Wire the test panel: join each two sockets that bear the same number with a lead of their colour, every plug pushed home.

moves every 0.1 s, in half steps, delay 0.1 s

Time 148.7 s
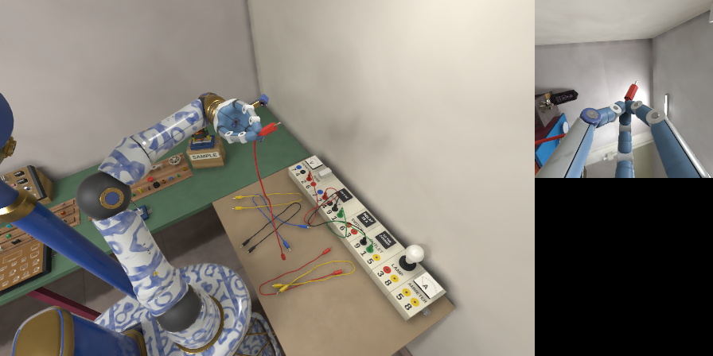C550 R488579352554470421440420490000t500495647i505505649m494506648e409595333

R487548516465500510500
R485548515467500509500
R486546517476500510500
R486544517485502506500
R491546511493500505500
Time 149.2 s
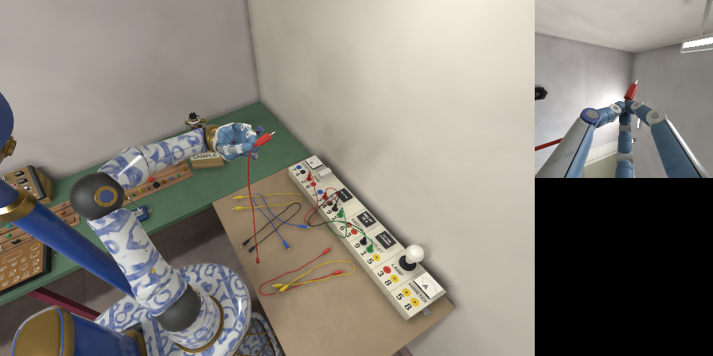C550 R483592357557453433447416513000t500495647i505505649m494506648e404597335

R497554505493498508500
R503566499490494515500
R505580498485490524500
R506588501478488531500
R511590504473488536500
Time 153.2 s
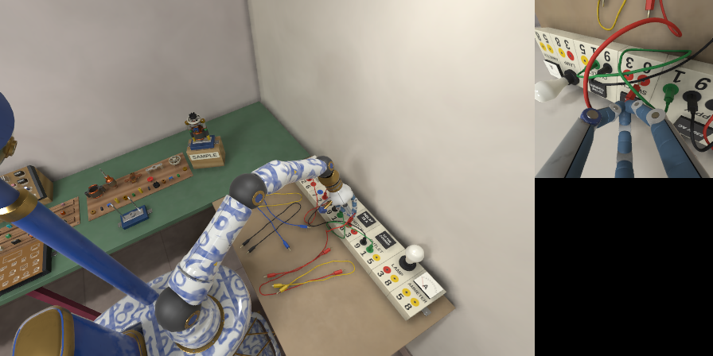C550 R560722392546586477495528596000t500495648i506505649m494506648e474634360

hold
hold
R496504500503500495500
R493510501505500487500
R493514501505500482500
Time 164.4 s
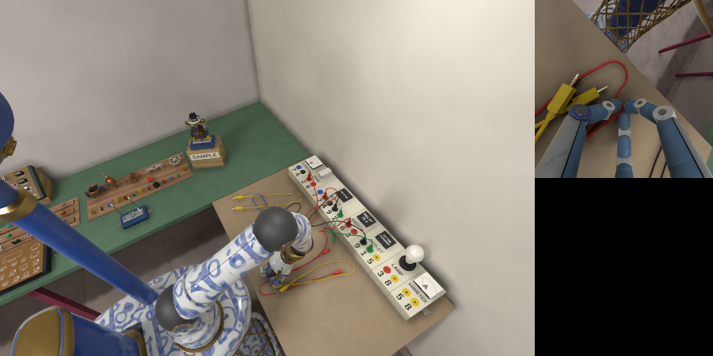C550 R476753348448585492444473578007t500487646i508505644m489507645e493625326

R499500511
R497500517t500502499
R497500519
R495500518
R497500514
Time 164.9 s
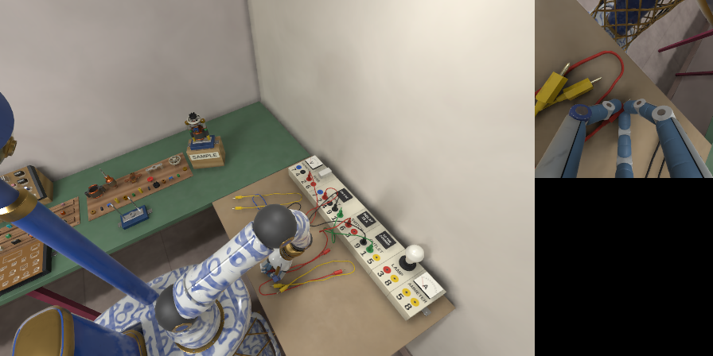C550 R475753352448585491444474578006t500487646i507504645m490507646e492625329

R499500511
R499500506
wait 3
Rt500501500
Rt500499500m501500500
Ri501501500m499501500
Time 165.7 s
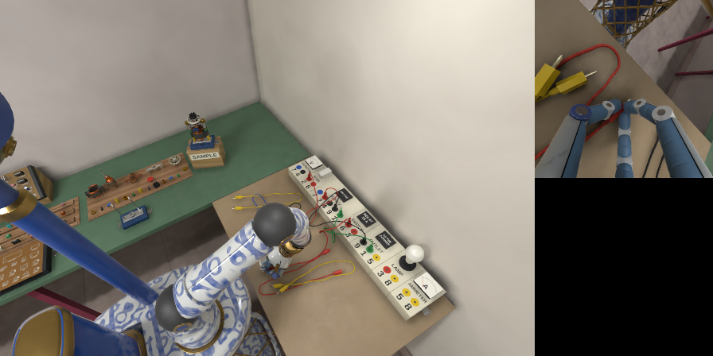C550 R475753354448585492444473578007t500487646i507504645m490507646e492626329

Rt500498500i502501500m498501500
Rt500498500i503502500m497501500
Rt500497500i503502500m497501500
Rt500495500i507504501m495502500
Ri507504502m495502501
hold
Ri503502501
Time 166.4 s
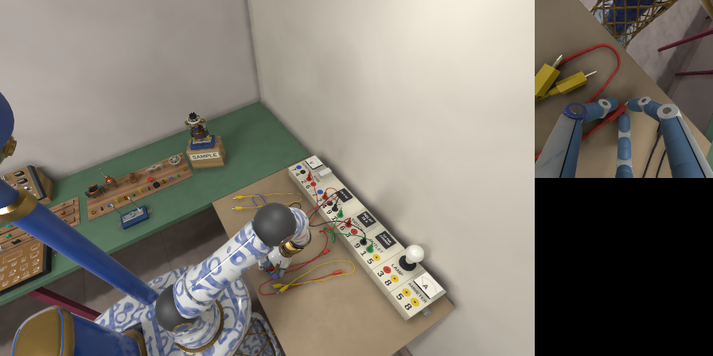C550 R475753354448585492444473578020t500481646i514508645m485510646e492626329

R509488500499500502500
R523470504498500508500
R540464506497500519500
R559468510496500528500
R565474511497500530500
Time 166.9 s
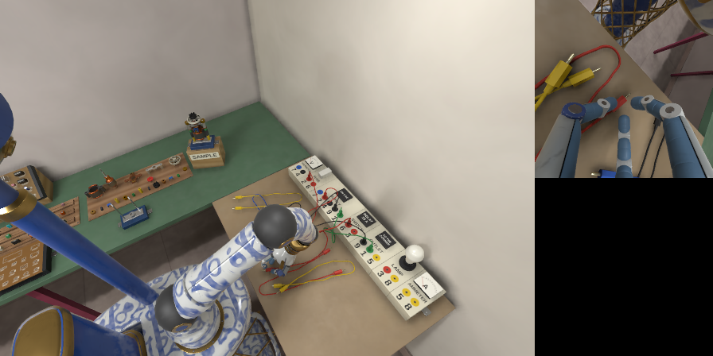C550 R480748354442581490446471579024t500480646i517510646m483510646e493626328

R561480509496500528500
R551486508496500520500
R538492505
R526496503500500504500i499499499m501499499
R511498501t500502499i496497498m504497498
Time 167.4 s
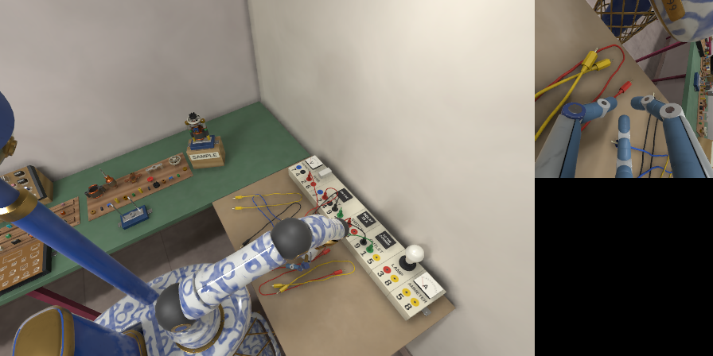C550 R495743357427567488453463580024t500480646i517510646m483510646e501640327

R503498502t500499500i499500500m501499500
Rt500502499i497499499m503498499
hold
Rt500502500
Ri499499500
R492506498t500503499i496497498m504498498
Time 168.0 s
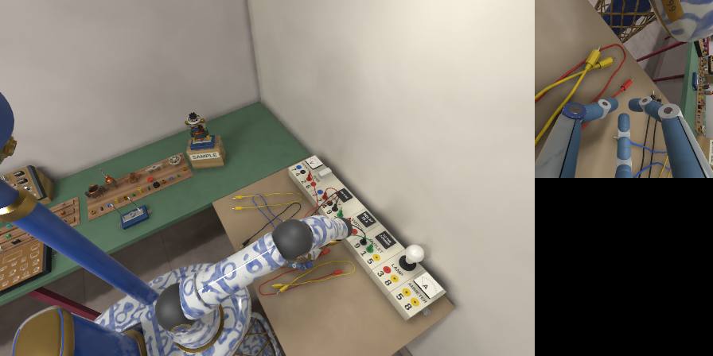C550 R496742357426567488453463580017t500482645i514508645m487508645e501641327

R475514495500502500500t500499501i502501501m498501501
R463524493500504500500t500502500i498499500m502499500e495492504
R459534491499504497500t500498501i502501502m498501502
R467538493499504497500i503502502m497502502
R480534496500502500500t500498501
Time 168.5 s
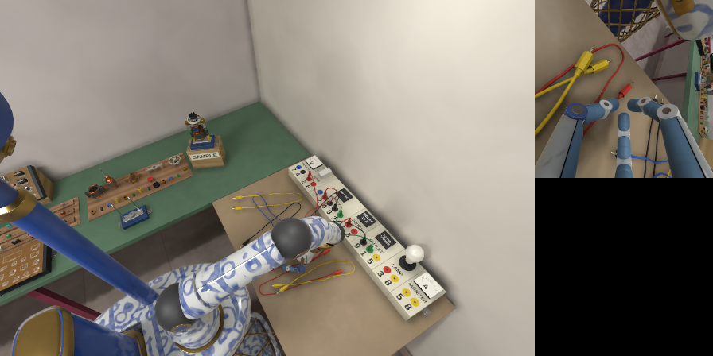C550 R488749356427567490455463581015t500483646i513508646m487507645e501641328

R488524498
R494518499
R498512499t500505500i496497500m504497500
R500506500
R499506502t500503501i495497500m504497500
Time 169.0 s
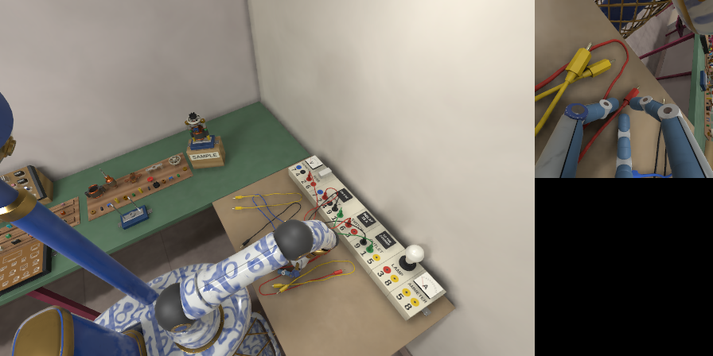C550 R486754355426567490455463581017t500484646i515509647m485509647e502644329

R499506502t500503501i495497500m504497500
Rt500503501i495497500m504497500
Rt500503501i495497500m504497500
Rt500503501i495497500m504496500
Rt500504500i494497499m505496499
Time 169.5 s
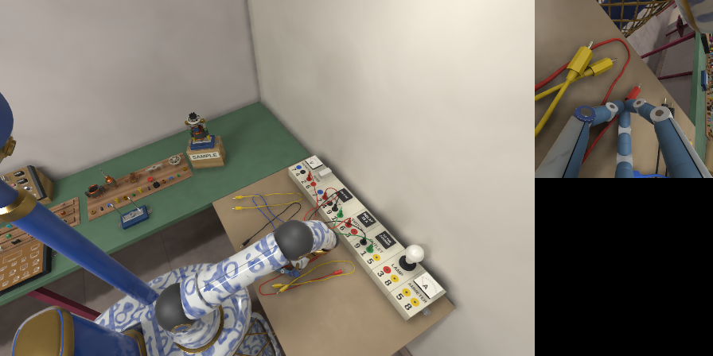C550 R486754355427567490455463581002t500492646i508504647m492506647e502644329

Rt500505500i493496499m506495499
R497504501m502497498
Rt500505497i492495495m507494495
R497500501t500508496i488493492m512491493
R495494502
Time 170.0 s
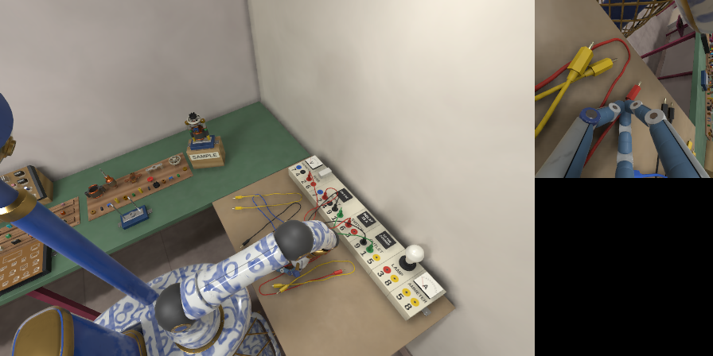C550 R486754355427567490455463581000t500494647i505504649m493507648e502644329

R493480501
R492466498i490493494
R490458497t500507497i493494496m509493495
R489458499t500506497i493495496
R491466500
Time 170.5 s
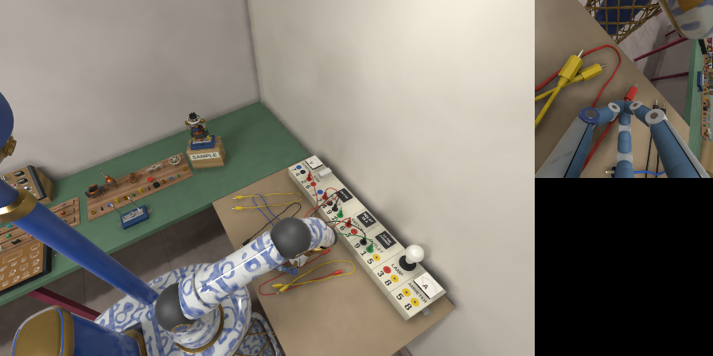C550 R484748355427567490455463581000t500493648i504503648m493506649e500638327

R496480500m509494495
R498490499
hold
hold
hold
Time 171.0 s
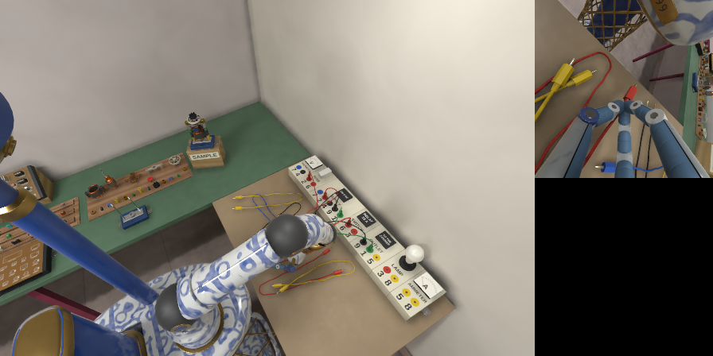C550 R483743355427567490455463581000t500493648i505503648m493505649e498634326

R503476504501500498500
R504448509502500492500
R510430524503500483500
R516424541505500475500
R523426558508500470500
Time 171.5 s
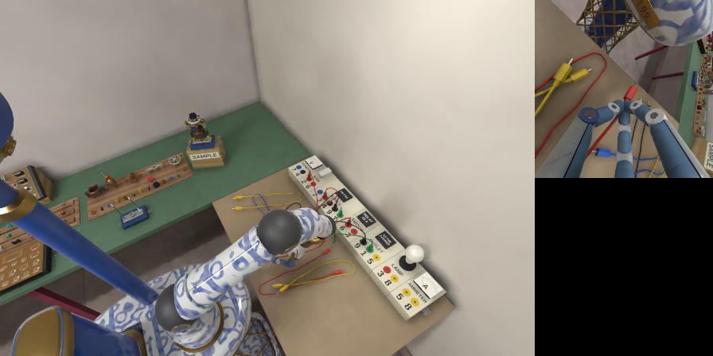C550 R484733357431572491453465581000t500493648i505503648m493505649e493624325

R527434567509498468500
R532442575509498464500
R533450580508500461500
R533458580509500459500
R535462581512500458500
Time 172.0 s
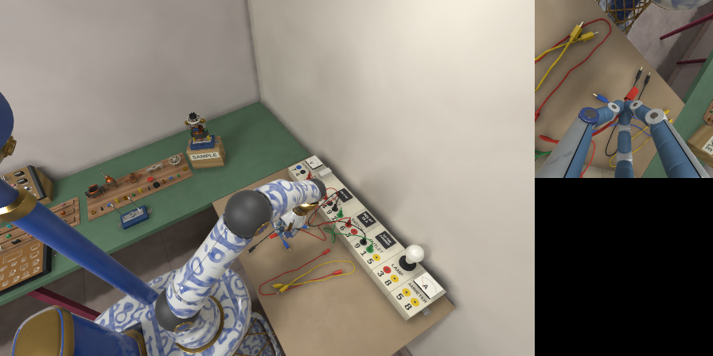C550 R493717376459591497442477578000t500493648i505503648m493505649e478610329

R533468580512500458500
R533472580510500457500t500508496i491494494m510493494
R535474581510500457500t500509496i490494494m511493494
R535476581510500457500i489493494m512492493
R539480583511500456500t500510495i488493493m513492492
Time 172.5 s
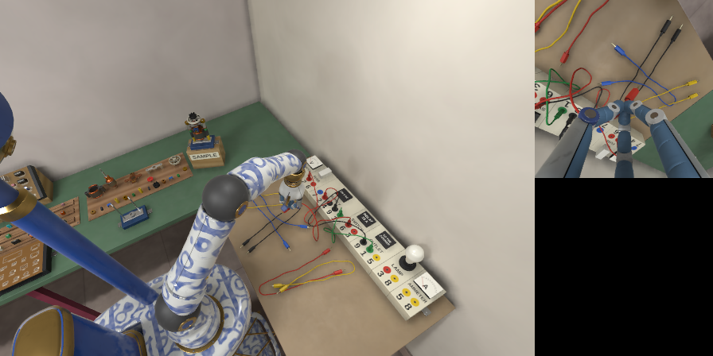C550 R504708399497600506436494577000t500493648i505503648m493505649e467606336

R539484583511500456500i488492492m513491492
R540486584510500457500
R545488584509500459500
R552492584509500459500
R558498580508500461500
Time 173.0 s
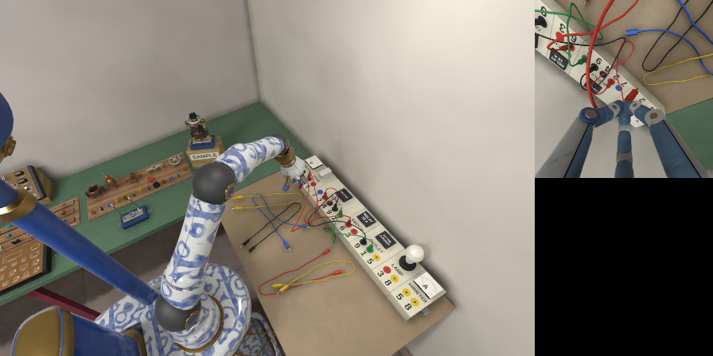C550 R516702423535593515437512576000t500493648i504503648m493505649e459610349

R568508575508500465500
R576522565507500472500
R563556544505500482500
R540586522
R515588510
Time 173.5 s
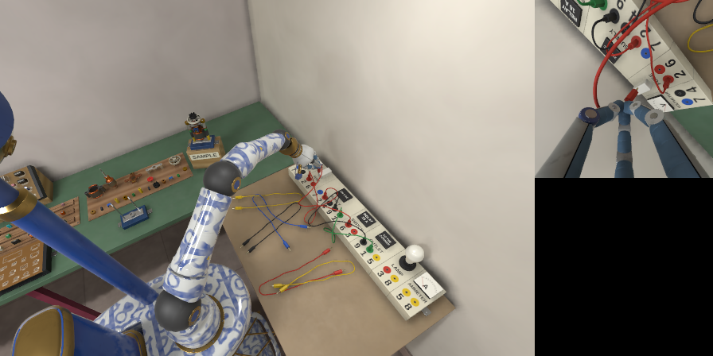C550 R534707442558579520441523577000t500493648i504503648m493505649e459627365

R493574508
R479548509t500509496i490493494m512492493
R478522511t500507497i493495496m509494495
R483506509
R491502504
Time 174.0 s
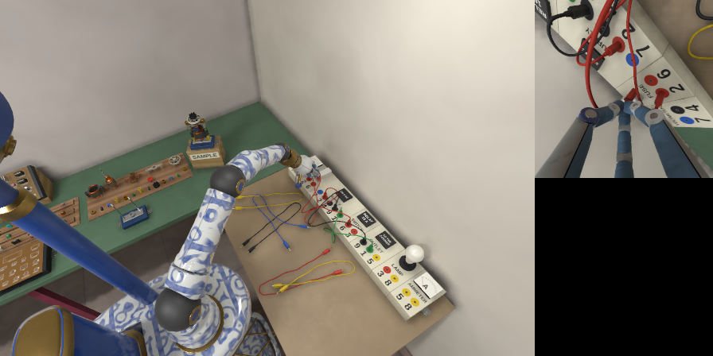C550 R532723446559578520441524578000t500493648i504503648m493505649e459637371

hold
hold
hold
R498502499493498508500
R497504498489498517500
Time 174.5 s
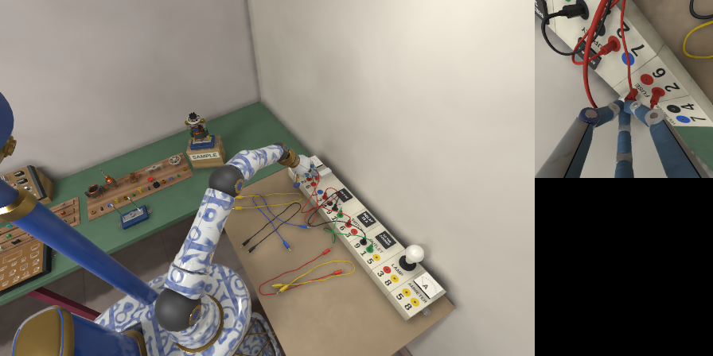C550 R530723447557580519440524577000t500493648i505503649m493505649e459637371

R498506499487498520500
R498506499487498520500
R498506499490498513500
R498504499496498507500
hold
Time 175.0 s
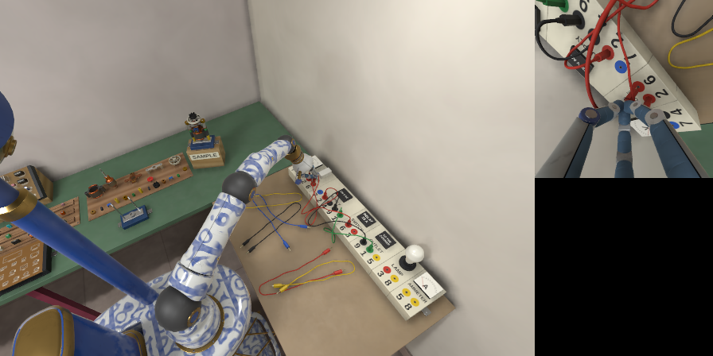C550 R530725446545588512436523574000t500493648i505504649m493505649e466644370

R498500499499500502500
R500500500
hold
hold
hold
R502502501
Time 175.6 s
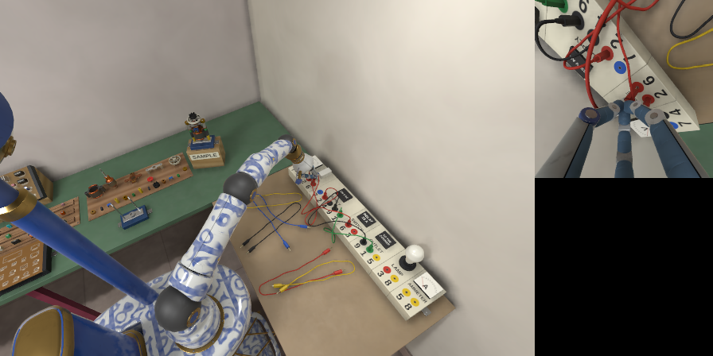C550 R530725446544589511436522573000t500493648i505504649m493505649e466645370

R502504501
R502504501
R503502504
R503504504
R501506503499500497500
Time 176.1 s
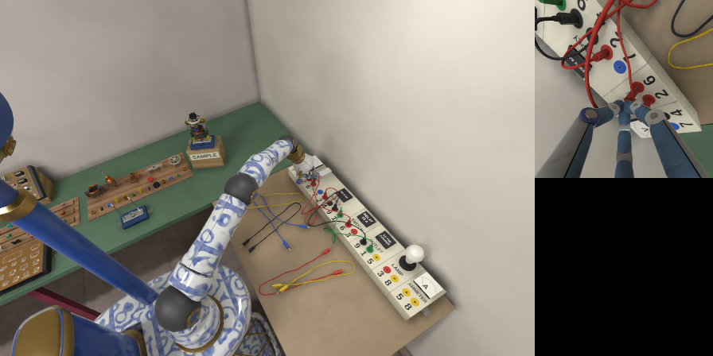C550 R530726447544589511436522573000t500493648i504504649m493505649e467646371

R497508501497500496500
R495510502496500495500
R496510500
Ri492494495
R500504500498500499500t500508496i491494494m510493494
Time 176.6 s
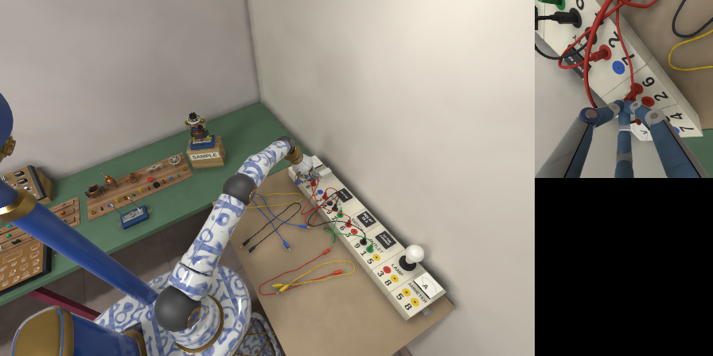C550 R529728447547588510437526573000t500493648i505504649m493505649e465648372

R500504500t500509496i490493494m511493494
Rt500509495i489493493m512492493
Rt500510495i489492493m513492492
R500506500t500512494i486491491m515490491
R500510500t500516491i481488486m520488486
R501512498i480488486m521487486
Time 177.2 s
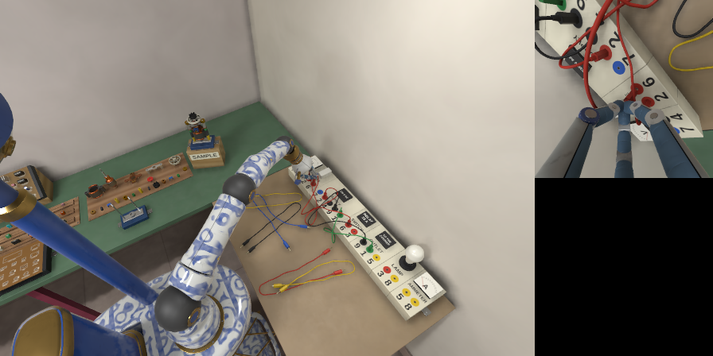C550 R529728447547588509437526573000t500493648i504503648m493505649e465648372

R500516500t500517491m521487485
R498518499501500503500
R496514500502500505500
R495514502501502507500
R496518503501502507500
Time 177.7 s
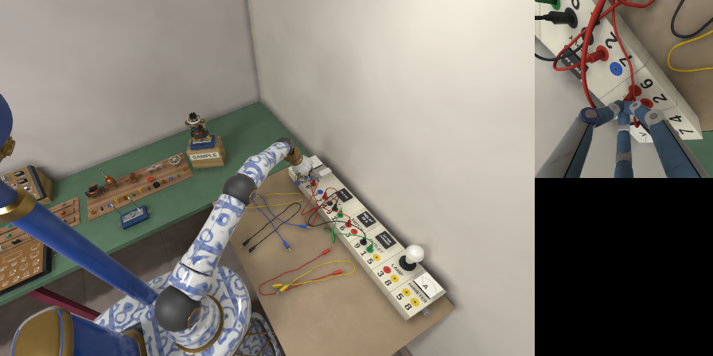C550 R529730447546588510436525573000t500493648i504503648m493504649e465649372

R496520503
R497524501500500504500t500514492i483489488m518491488
R498528499t500510495i489492493m513495493
R503532499t500509496i490493494m512496495
R505534498i490493493m513496494
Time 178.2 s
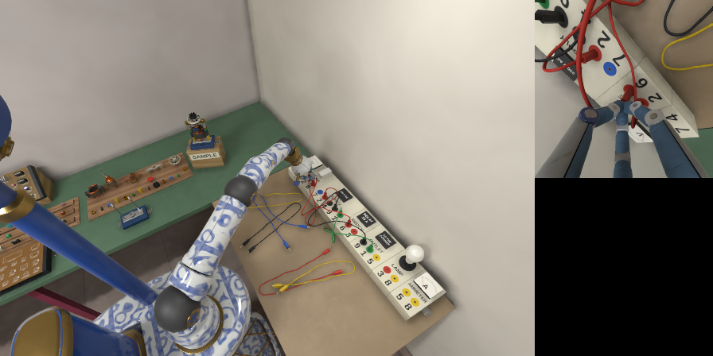C550 R528731448544589511436522574000t500493648i504503648m492501648e466651372

R503528499m513497494
R503530499
R503530499i490493494
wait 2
R503516499
R503504499m512497495
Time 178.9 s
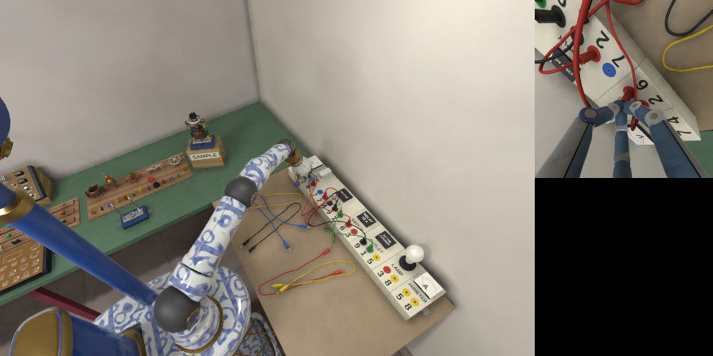C550 R528732448544589511436522574000t500493648i504504648m492500648e466652373

R503502499t500504497i496496496m508499496
R501500498t500496498i505501498m499505498
R498494499t500490499i511505499m493508499
R497488498t500489499i512505499m492509499
R497488498t500491500i512506500m494506500
